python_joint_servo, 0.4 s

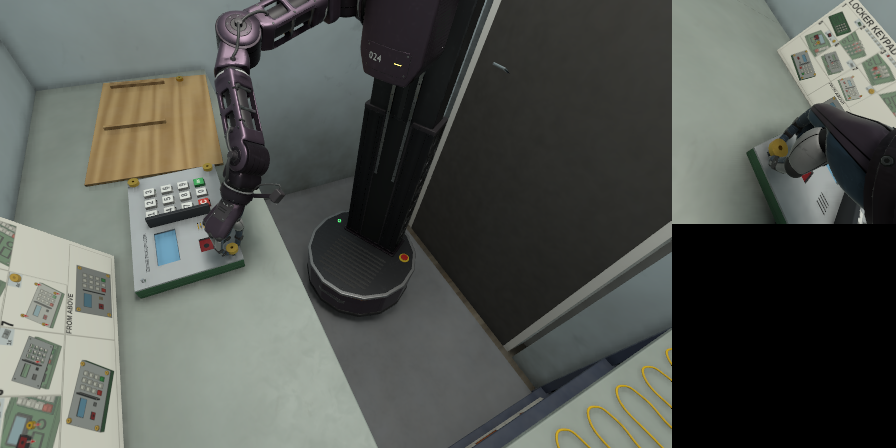R joints 82 17 -115 68 51 -46 79, 630 -52 914, -1 0 -100, 100 -2 -1, 11, tips 13 23 104, 13 56 105, 6 37 56, -8 35 50, -18 34 45. Torso joints 757. Base. Camera 861 336 1501, -56 -32 -77, -57 82 7
arm.servo_j([1.436, 0.293, -2.012, 1.192, 0.896, -0.807, 1.382])
arm.gripper.move(0.011)
arm.move_thumb(0.013, 0.023, 0.104)
arm.move_index(0.013, 0.056, 0.105)
arm.move_middle(0.006, 0.037, 0.056)
arm.move_ring(-0.008, 0.035, 0.050)
arm.move_little(-0.018, 0.034, 0.045)
torso.move(0.757)
base.move(0.000, 0.000, 0.000)

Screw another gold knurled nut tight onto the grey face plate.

arm.servo_j([1.435, 0.294, -2.012, 1.192, 0.892, -0.807, 1.384])
arm.gripper.move(0.000)
arm.move_thumb(0.013, 0.030, 0.103)
arm.move_index(0.014, 0.051, 0.104)
arm.move_ring(-0.009, 0.035, 0.050)
base.move(0.000, 0.000, 0.001)
